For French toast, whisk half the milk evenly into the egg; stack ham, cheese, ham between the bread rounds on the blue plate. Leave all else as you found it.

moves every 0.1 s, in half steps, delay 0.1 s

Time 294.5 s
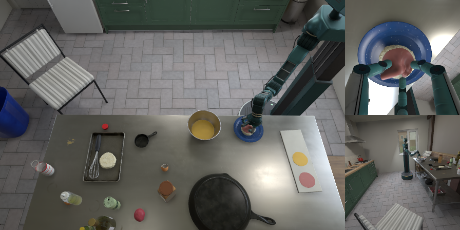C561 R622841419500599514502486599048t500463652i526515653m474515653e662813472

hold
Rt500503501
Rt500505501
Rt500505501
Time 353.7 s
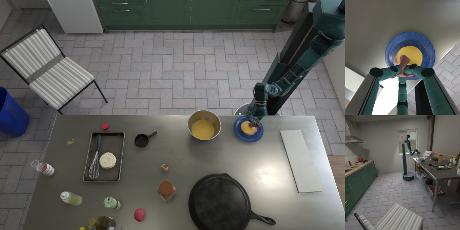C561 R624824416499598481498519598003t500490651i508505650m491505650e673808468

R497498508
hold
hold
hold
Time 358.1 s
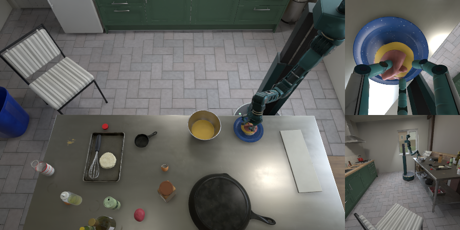C561 R623841422500599514503486599051t500466652i529517653m471517653e674808465

R500500486
R499500487
R500500488
R501500491
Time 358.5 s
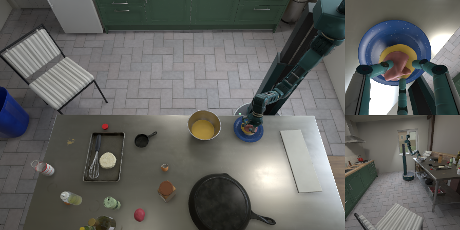C561 R623841419500599514503486599049t500468653i529517653m471517653e673807464

Rt500499500
R499500497
hold
hold
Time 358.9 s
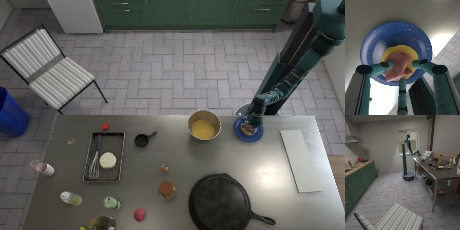C561 R623841418500599514503486599050t500467653i529517653m471517653e673807463

Rt500499500
Rt500498500
hold
hold
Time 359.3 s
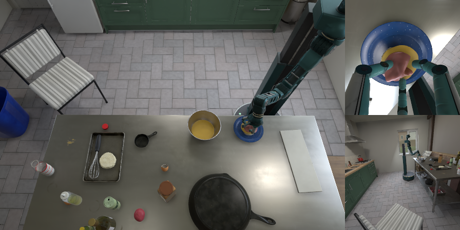C561 R623841418500599514503486599050t500466653i529517653m471517653e673807463

hold
R500492500498502499500t500503500i498499500m502499500
R500486500497504501500t500503499i496498499m504498499
R496488500493510500500t500509497i489494496m511494496
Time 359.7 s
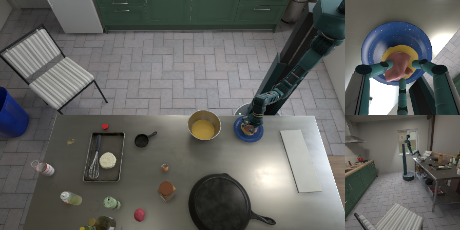C561 R623840418500599513503487599048t500467653i528516652m472516652e673807463

R494494501490516501500t500504500i497498500m503498500
R493496500487518501500t500502501i499499501m501499501
R493496500489518502500t500498501i501501501m499501501
R494498498490516501500t500506498i491495497m509495497
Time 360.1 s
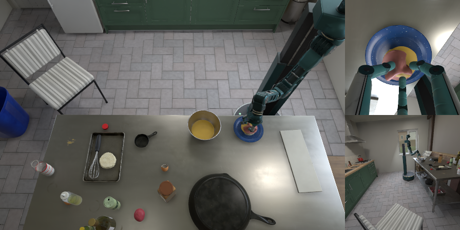C561 R622838418500600506514494599038t500472652i523513652m477513652e674807465

R496498500490514501500t500501500i501500500m499500500
R497498501493510500500t500504499i496498499m504498499
R497498501497506501500t500499501i503502502m497502502
R498500499499504502500t500502500i497498500m503498500
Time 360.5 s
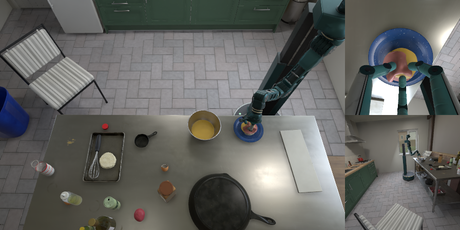C561 R621838417500600500523500597030t500475651i520511651m480511651e675808467

Rt500508497i489494495m511494495
R500500500500500500500t500501500i498499500m502499500
Rt500497502i505503502m495503502
R500500500
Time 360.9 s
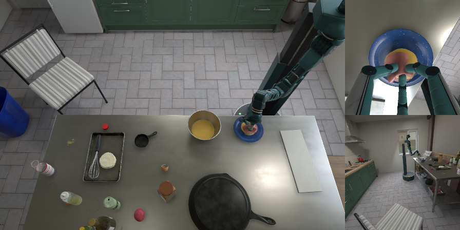C561 R621838417500600500524500597021t500479651i515509650m485509650e675809467

hold
hold
hold
hold
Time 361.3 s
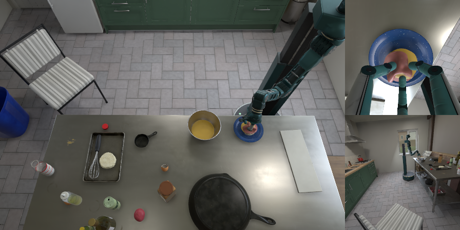C561 R621838417500600500524500597033t500475653i522512652m479512652e675809467

hold
R501502498t500502500i499499500m501499500
R501504498t500506498i494497498m506497498
Rt500505500i496498500m504498500
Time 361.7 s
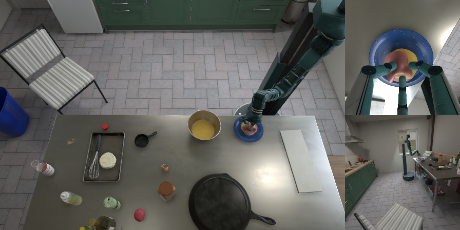C561 R621838417500600500524500597032t500476653i521512652m479512652e675809467

Rt500509500i493496500m507496500
Rt500509501i492495501m508495501
Rt500504498i495497498m505497498
Rt500509496i488493494m512493494
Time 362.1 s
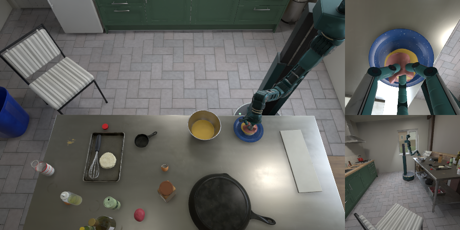C561 R621838417500600500524500597013t500486653i513508652m487507652e675809467

Rt500513493i484491490m516491490
Rt500512495m514492493
Ri488493493
hold
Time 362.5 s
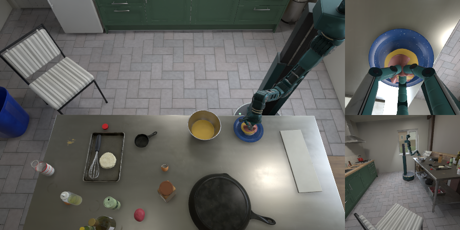C561 R621838417500600500524500597004t500489651i509505650m491505650e675809467

hold
hold
hold
hold
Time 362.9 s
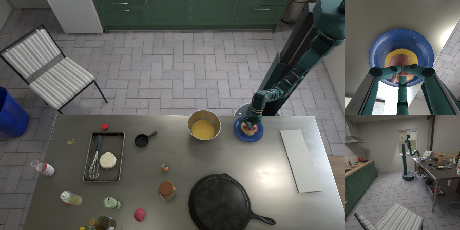C561 R621838417500600500524500597004t500489651i509505650m491505650e675809467

hold
R504492500
R506486502499500497500
R511488502501500491500
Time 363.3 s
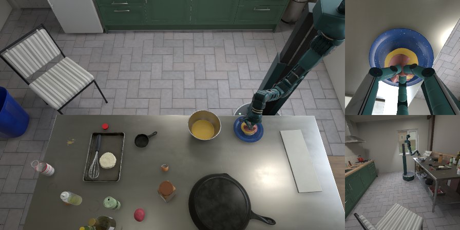C561 R622837417500600500524500597004t500489651i509505650m491505650e675809467

R511494502504502486500
R513496501506500483500
R513498501506500480500
R513498501506500480500
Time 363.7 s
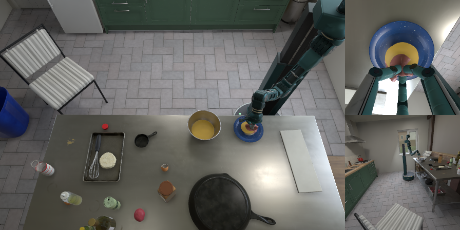C561 R624836418510599503524495597004t500489651i509505650m491505651e673807465

R511498502505500484500
R509500501503500488500
R506500502503500492500
hold
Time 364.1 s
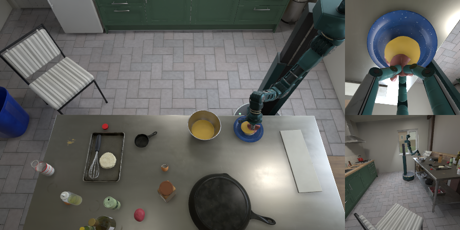C561 R627836418521598506523489597004t500489651i509505650m491505651e670806464

hold
hold
hold
hold
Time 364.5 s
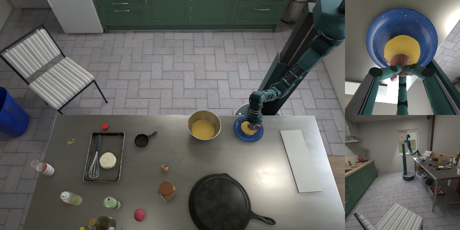C561 R627836418522597506523489597004t500489651i509505650m491505651e669805463

hold
hold
hold
hold
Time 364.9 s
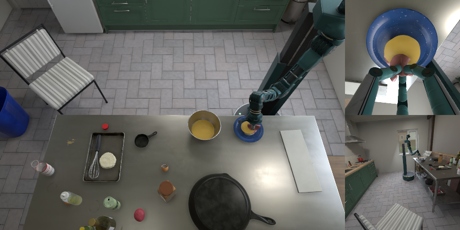C561 R627836418521597506523489597004t500489651i509505650m491505651e669805463

hold
hold
hold
R499500509500500507500
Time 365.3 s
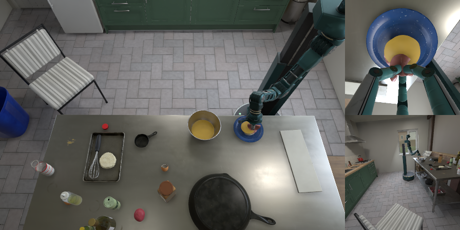C561 R627836418521597506523489597004t500489651i509505650m491505651e669805463

R497500519500500514500
R498502525501500517500
R498502522502498515500
R496508510505498510500
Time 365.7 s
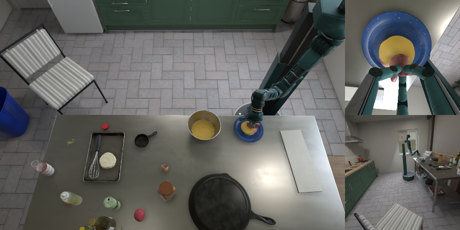C561 R626836422512599507524491597004t500489651i509505650m491505651e673807466

R497512498507500507500
R495512490502500504500
R494510487496500502500
R494508487494500501500
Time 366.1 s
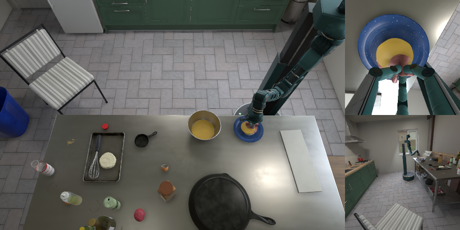C561 R625838421508599509524490597004t500489651i509505650m491505651e674808466

R496508488494500501500
R496506488494500501500
R498508489
R498506492497500501500
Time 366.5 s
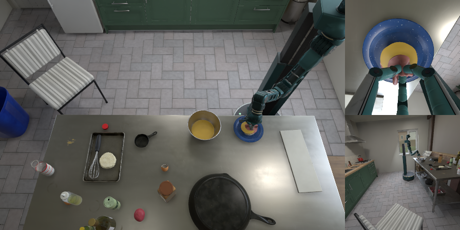C561 R624840419507600505524493597004t500489651i509505650m491505651e675808466

hold
hold
hold
hold
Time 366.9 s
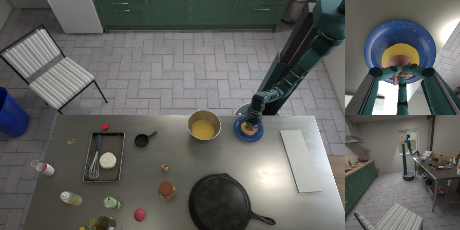C561 R624840418507600504524494597004t500489651i509505650m491505651e675808466

R498502499
R497502498
R494502498
R494500498i488493493m512493492
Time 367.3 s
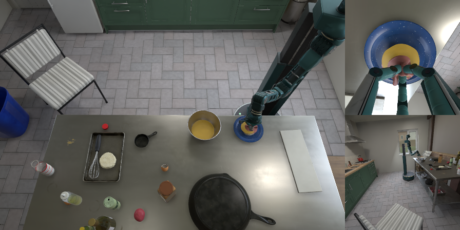C561 R624841418507600504524494597004t500489651i509505650m491505651e675808466

Rt500503497i495497496m505497496
R498500499t500489501i509505501m491505501
Rt500479501i518511502m482510502
Rt500479502i520511503m480511503
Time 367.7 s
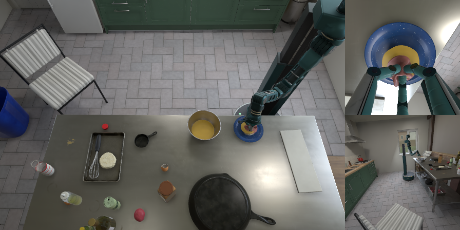C561 R623841418507600504524494597014t500483651i513507650m488507650e674808466

Rt500488501i513508502m487507502
Rm495503500
Ri501501500
hold
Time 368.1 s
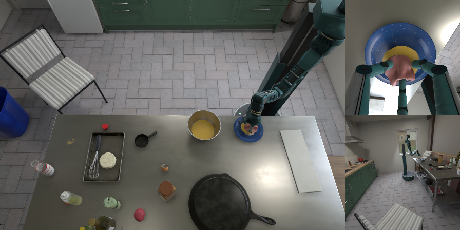C561 R623841418507600504524494597049t500467653i529516653m472516653e674808466

hold
R500480500
R500460500497500501500
R500452500487500506500
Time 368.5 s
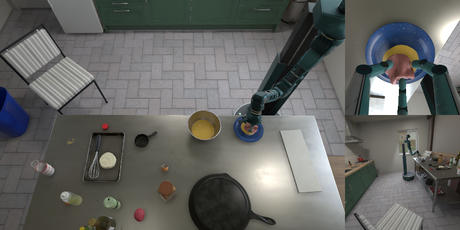C561 R623838418507600504524494597049t500467653i528516653m472516652e674808465

R502456501479502510500
R504464500475502513500
R503470499474500512500
R503480499480500509500
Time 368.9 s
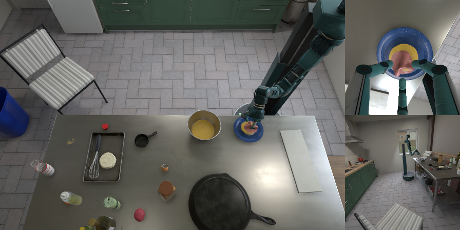C561 R623830417499599490524510596049t500467653i528516653m472516652e675809468

R501488498487500506500
hold
hold
hold
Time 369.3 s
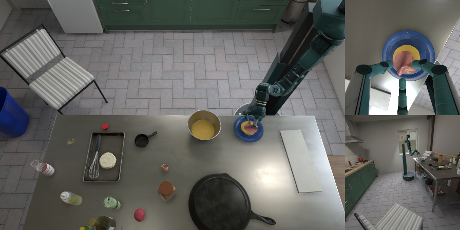C561 R623827417496598481524519595049t500467653i528516653m472516652e678810471

hold
hold
R515508498507508500500t500502500i499499500m501500500
R529516495514516497500t500505498i494497498m505497498
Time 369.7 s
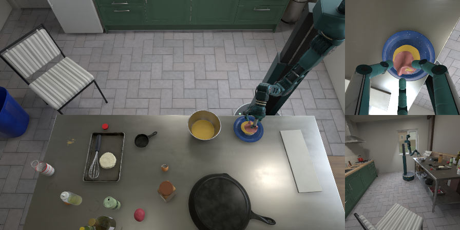C561 R623828417496598482524519595049t500467653i528516653m472516652e678810471

R538520496518520495500t500503500i498499500m501499500
R538520496518520495500t500505500i496498500m503498500
R535522494516520494500m502499501
R529526495515518495500t500505500i496498500m503498500
